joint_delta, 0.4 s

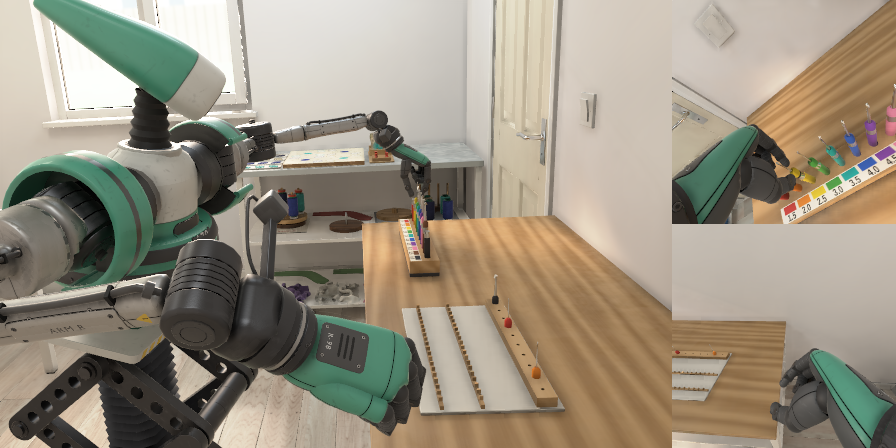R joints -32 87 51 98 118 -57 13, 512 -387 210, 1 60 -80, 100 -3 -1, 13, tips 15 27 124, 15 67 126, 6 44 74, -10 41 66, -21 39 60. L joints 102 99 -87 71 100 -59 -19, 425 701 144, 0 0 -100, -98 -21 0, 4, tips 15 -33 124, 16 -60 125, 6 -43 75, -10 -41 66, -21 -39 59. Torso joints 201. Base. Camera 603 -880 522, -24 93 -28, 97 24 -5

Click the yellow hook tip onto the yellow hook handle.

R500500500500500500500501t500500500i499500500m500500500r500500500l500500500 L498500497500502504499501t500500499i500500500m500500500r500500499l500500500 B500500500
